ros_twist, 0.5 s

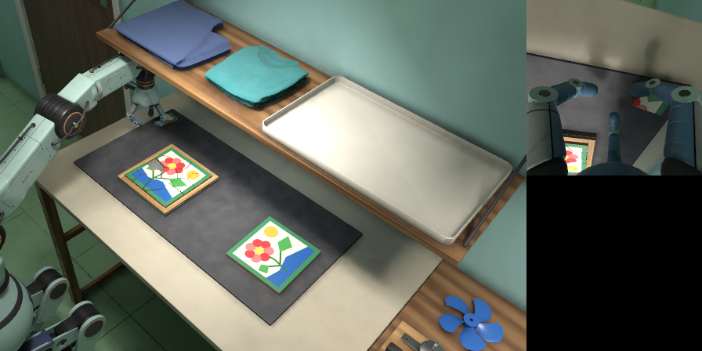R 656 120 34, 0 -1 -100, 95 -32 0, 51, tips 0 -34 135, 29 17 135, -29 17 135. Base. Camera -224 -1067 1178, 58 44 -69, 66 -75 7

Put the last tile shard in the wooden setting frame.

twist: {linear: {x: 0.000, y: 0.000, z: 0.000}, angular: {x: 0.00, y: 0.00, z: 0.00}}
gripper: {position: 0.051}
thumb: {thumb_x: 0.000, thumb_y: 0.000, thumb_z: 0.000}
index: {index_x: 0.000, index_y: 0.000, index_z: 0.000}
middle: {middle_x: 0.000, middle_y: 0.000, middle_z: 0.000}
cmd_vel: {linear: {x: 0.140, y: -0.014}, angular: {z: 0.000}}
